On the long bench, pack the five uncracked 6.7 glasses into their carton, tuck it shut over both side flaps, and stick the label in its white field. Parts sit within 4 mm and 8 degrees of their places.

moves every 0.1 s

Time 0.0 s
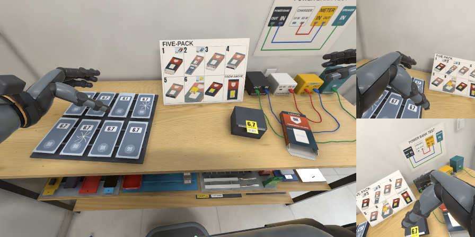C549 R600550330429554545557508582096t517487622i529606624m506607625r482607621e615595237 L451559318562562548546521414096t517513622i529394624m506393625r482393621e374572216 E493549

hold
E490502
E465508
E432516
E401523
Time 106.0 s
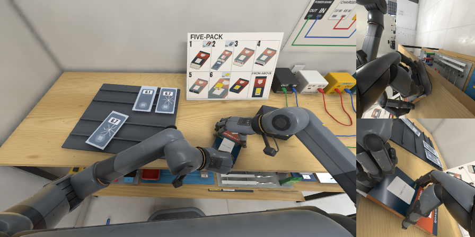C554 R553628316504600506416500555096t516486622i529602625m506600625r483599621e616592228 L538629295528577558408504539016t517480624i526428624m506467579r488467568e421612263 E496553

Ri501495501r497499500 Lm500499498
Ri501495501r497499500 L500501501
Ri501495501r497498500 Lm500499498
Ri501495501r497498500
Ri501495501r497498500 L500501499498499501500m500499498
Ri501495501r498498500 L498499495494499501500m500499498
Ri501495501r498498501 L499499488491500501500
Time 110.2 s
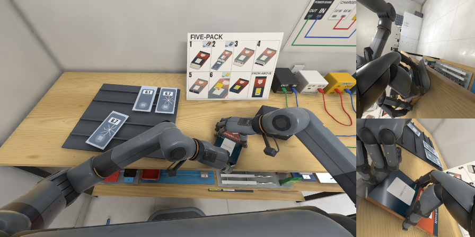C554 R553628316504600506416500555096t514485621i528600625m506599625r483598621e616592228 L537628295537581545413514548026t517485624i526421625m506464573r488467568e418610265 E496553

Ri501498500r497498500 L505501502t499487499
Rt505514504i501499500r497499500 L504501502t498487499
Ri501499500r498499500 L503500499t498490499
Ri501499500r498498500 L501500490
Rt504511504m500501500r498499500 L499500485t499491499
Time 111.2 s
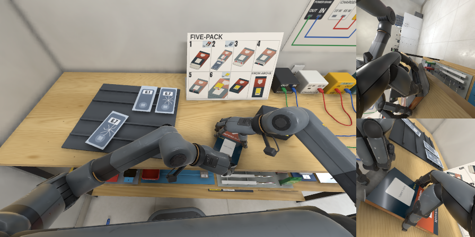C554 R553628316504600506416500554096t515484620i528600625m506600625r483599621e616592228 L537628291538581545413514548016t516475623i526421625m506464573r488467568e417611264 E496553

Rr498499500
Rr498499500
Rt504511504r498499500 L500500500500499500500
Rr498499500 L502501497500494501500
Rr498499500 L504501493500487501500
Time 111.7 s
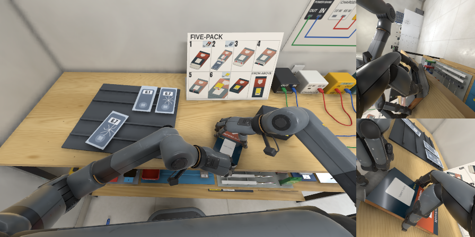C554 R553628316504600506416500554096t516484620i528600625m506600625r483599621e616592228 L538628290534581547410513542016t516475623i526421625m506464573r488467568e418611262 E496553

Rr498498500 L505500490501483502500
Rr498498500 L506499491501482502500e517515480
Rt503512504r498498500 L509499495500487501500e517511488
Rr498498501 L511500499
Rr498498501 L508501504
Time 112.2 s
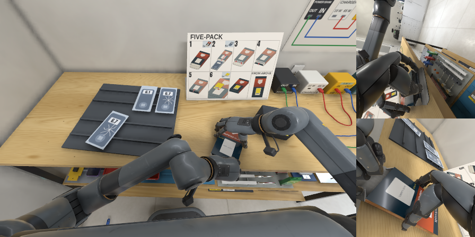C554 R553628316504600506416500554096t516484621i528600625m506600625r483599621e616592229 L542628288522582553403512522016t516475623i526421625m506464573r488467568e426618255 E496553

Rr498498501 L504501508
Rr498499500 L500500510
Rr498499500 L499500510i500501500
Rr498499500 L498501509i500502500
Rr498499500 L499501506i500502500
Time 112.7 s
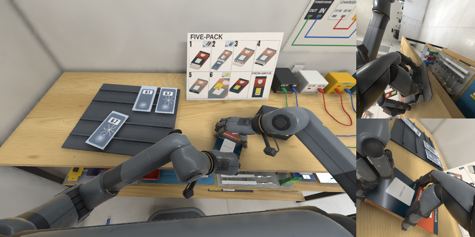C554 R553628316504600506416500554096t516484621i528600625m506600625r483600621e616592228 L542629292522582553403511523015t516475623i526423625m506464573r488467568e427617257 E496553

Rr498499500 L499501504i500502500
Rr498498500
Rr498498500 Li500502500
Rr498498501 Li500502500
Rr498498501 Li500502500
Ri500499500r498498501 Li500502500
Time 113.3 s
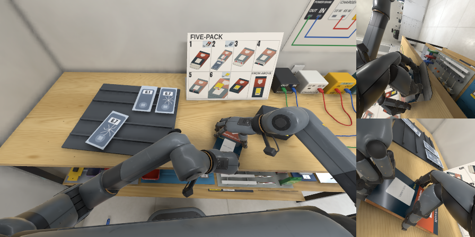C554 R553628316504600506416500554096t516484621i528600625m506600625r483600621e616592228 L542629293522582553403511523013t516475623i526425625m506464573r488467568e427617258 E496553

Rr498499500 L500500501i500502500
Rr498499500 Li500502500
Rr498499500 Li500502500
Rr498499500 L499500500i500503500
Rr498499500 L496499497500502500500
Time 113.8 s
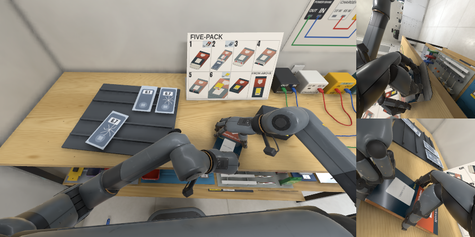C554 R553628316504600506416500554096t516484621i528600625m506600625r483600621e616592228 L542629292522582553403511523012t516474623i526428625m506464573r488467568e427617258 E496553

Rr498499500 L492498492500504501500
Rr498498500 L491497487501506502500
Rr498498500 L493497486501506503500
Rr498498500 L494498488501504504500e494496505
Rr498498501 L496499493501503503500
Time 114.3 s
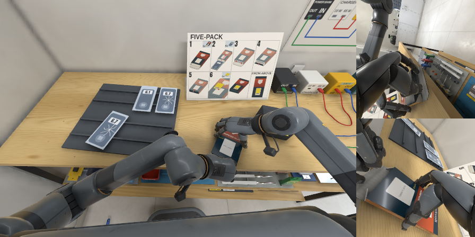C554 R553628316504600506416500554096t516485621i528600625m506600625r483600621e616592228 L538628286523582553405507531011t516474623i526430625m506464573r488467568e422615259 E496553

Rr498498501 L498499497
Rr498498501 L499500499
Rr498499500
Rr498499500
Rr498499500 L501501499500499501500
Rr498499500 L504502496500497502500
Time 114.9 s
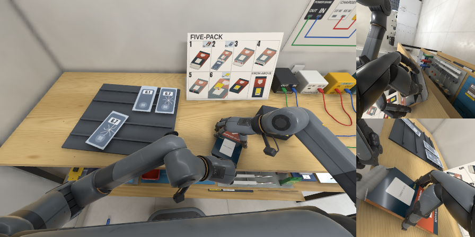C554 R553629316504600506416500554096t516484621i528600625m506600625r483600621e616592228 L537627285523582553405505532011t516474623i526430625m506464573r488467568e422615259 E496553

Rr498499500 L506502493501496504500
Rr498499500 L504501492502496507500
Rr498498500 L501500493503496510500
Rr498498500 L499501494503496511500
Rr498498501 L499502495502497510500
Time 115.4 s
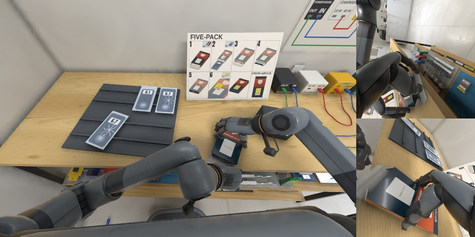C554 R553629316504600506416500554096t516485621i528601625m506600625r483600621e616592228 L538628282507582557404491525011t516474623i526430625m506464573r488467568e431617260 E496553

Rr498498501 L501503496502498510500e517497513
Rr498498501 L503504499503498511500e518492520
Rr498499500 L503505500503499511500e518490522
Rr498500500 L503505501502499511500e519488524
Rr498499500 L504506502502498512500e522486525
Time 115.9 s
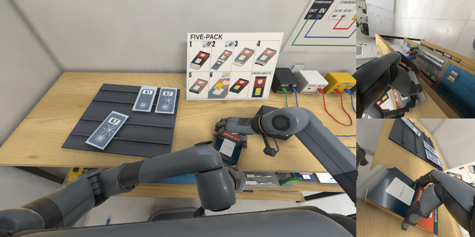C554 R553628316504600506416500554096t516485621i528601625m506600625r483600621e616592228 L538631281489578561407471521011t516474623i526430625m506464573r488467568e440613270 E496553

Rr498499500 L506506503502497511500e523485522
Rr498499500 L506503506501494506500e519487517
Rr498499500 L505500508500493500500e509489514
Rr498498500 L502497507499496495500e496491510
Rr498498500 L500496506498500490500e483497503
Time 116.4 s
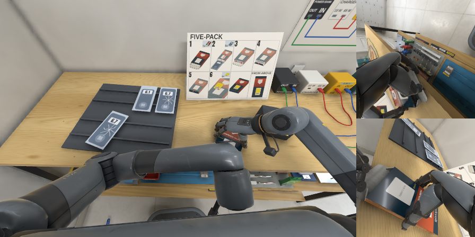C554 R552628316504600506416500554096t516485621i529601625m506600625r483600621e616592228 L540632284479576561408464513011t516474623i526430625m506464573r488467568e447606278 E496553

Rr498498500 L498496505498502486500e474503496
Rr498498501 L498496505498503485500e470507489
Rr498498501 L498495506498502485500i500502499e472510483
Rr498498501 L499496507498501485500
Rr498499500 L499497507498501485500t502496500i500504499
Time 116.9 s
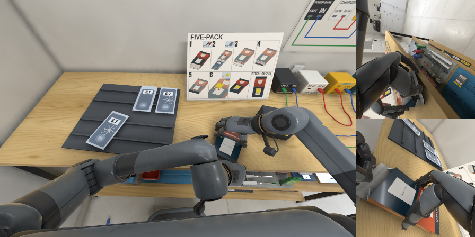C554 R553628316504600506416500555096t516485621i529602625m506600625r483601621e616592229 L541630285500582558402488517015t515477623i526428625m506464573r488467568e434609273 E496553

Rr498499500 L499497507498501485500
Rr498499500 L500498508498501485500t503494499i500505499
Rt503512503r498498501 L500499508497501485500t503493499
Rm500498500r498497501 L500499508497500484500e479507476
Rt503509503r498497501 L500500508497500487500e485509474
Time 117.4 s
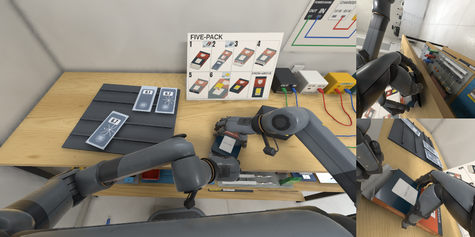C554 R553628316504600506416500555096t517487622i529603624m506601625r482602621e616592228 L541628287522581554403514518008t517472623i526431624m506464573r488467568e422612265 E496553

Rt502510503i500496501r498498500 L499500503499500493500
Rt502511503i500495501r498498500
Rt502513504m500498500r498498500
Rt502513504i500494501r498497501
R500503499500500500500t501515504i500493501m500497500r498497501 L500500501500502500500
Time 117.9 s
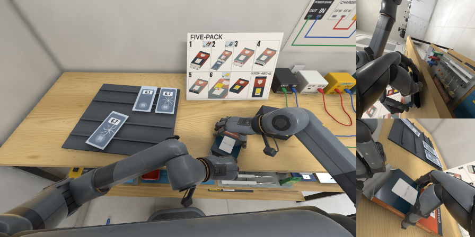C554 R552628316503600506416499555096t517486621i529603624m506601625r482602621e616592228 L541628288527580553404520518006t518471623i525432624m506464573r488467568e420613261 E496553

R501503499501500501500t502517504i500494501r498497501 L500501502501507500500
R501504499502500503500i500493501r498498500 L500502503501511501500
R501505498502500503500t501517504m500496500r498498500 L499503504501513501500
R501505498502500503500i500492502r498497501 L499503504501513501500
R501505498502500503500i500492502r498496501 L499502504501511501500
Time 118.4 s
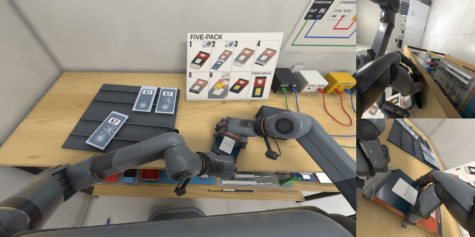C554 R553629316498599510417493555096t517488622i529603624m506600625r483601621e614594224 L541629289535580549409518536006t518471623i525432624m506464573r488467568e417606270 E496553

R501504499i500492502r498497501 L499501504500508501500e497486517
Ri500492502r498498500 Le499491511
Ri500492502r498498500
R501503499i500493502r498498500
Rr498497501
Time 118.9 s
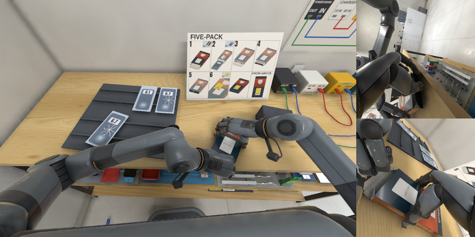C554 R553629316496599511417490555096t517488622i529603625m506601625r482602621e614594222 L541629290538580547411517543006t518470623i525432624m506464573r488467568e416602274 E496553

Ri500493502r498497501 L500501501499500499500
Ri500492502m500496501r498496501 L500500503498501494500
Ri500492502r498497501 L499499505497502490500
R500503499500500500500i500492502r498497501 L498499506496502489500
Ri500492502r498497500 L498499506495502489500
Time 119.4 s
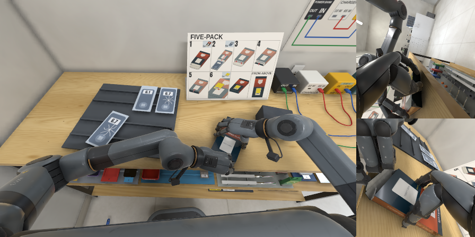C554 R553629316496599512417490555096t517488622i529603624m506601625r482602621e614594222 L541629291550576541416531544006t518470623i525432624m506464573r488467568e412601273 E496553

Ri500492502r498498500 L498499505494503490500
Ri500493502r498498500 L498499504494503491500
Ri500493502r498497501 L497499504494504491500
Ri500493502r498497501 L498500502496503494500
Ri500493501r498497501 L500500501
